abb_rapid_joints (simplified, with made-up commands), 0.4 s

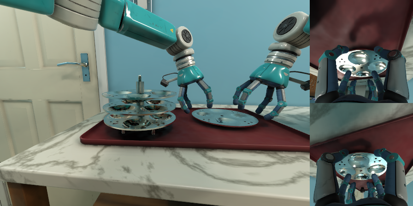R joints 101 28 -94 41 -51 75 71, 627 -85 48, -2 34 -94, -72 64 25, 80, tips 0 -47 123, 46 0 123, 0 46 123, -47 0 123. L joints 104 27 -101 45 -45 69 76, 622 62 47, 1 -34 -94, 70 67 -24, 80, tips 0 47 123, 46 0 123, 0 -46 124, -47 0 123. Torso joints 317. Base. Head 22 11. Camera 165 34 141, 91 36 -20, 37 -93 0
T_ROB_R: MoveAbsJ [101.1,27.5,-94.3,40.9,-50.7,74.7,71.4], v10, fine, tool0;
T_ROB_R: g_MoveTo 79.9;
T_ROB_R: Set_thumb [0.0,-46.8,122.9];
T_ROB_R: Set_index [46.1,0.0,122.9];
T_ROB_R: Set_middle [0.0,46.4,122.9];
T_ROB_R: Set_ring [-46.6,0.0,122.9];
T_ROB_L: MoveAbsJ [104.3,26.7,-101.2,44.7,-45.1,69.0,75.6], v10, fine, tool0;
T_ROB_L: g_MoveTo 79.6;
T_ROB_L: Set_thumb [0.0,46.7,123.2];
T_ROB_L: Set_index [46.3,0.0,123.3];
T_ROB_L: Set_middle [0.0,-46.3,123.6];
T_ROB_L: Set_ring [-46.6,0.0,123.2];
Set_torso [317.2];
Set_base [0.0,0.0,0.0];
Set_head [21.7,11.3];

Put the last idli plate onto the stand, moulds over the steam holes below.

T_ROB_R: MoveAbsJ [99.5,26.6,-94.6,40.8,-51.3,72.9,71.2], v50, fine, tool0;
T_ROB_R: g_MoveTo 80.0;
T_ROB_R: Set_thumb [0.0,-47.2,122.6];
T_ROB_R: Set_index [46.4,0.0,122.9];
T_ROB_R: Set_middle [0.0,46.8,122.9];
T_ROB_R: Set_ring [-46.3,0.0,122.9];
T_ROB_L: MoveAbsJ [102.7,25.3,-101.4,43.6,-45.6,67.6,75.2], v50, fine, tool0;
T_ROB_L: g_MoveTo 79.9;
T_ROB_L: Set_thumb [0.0,46.2,123.6];
T_ROB_L: Set_index [46.5,0.0,123.3];
T_ROB_L: Set_middle [0.0,-46.7,123.6];
T_ROB_L: Set_ring [-47.0,0.0,123.2];
Set_base [-0.1,0.0,0.0];
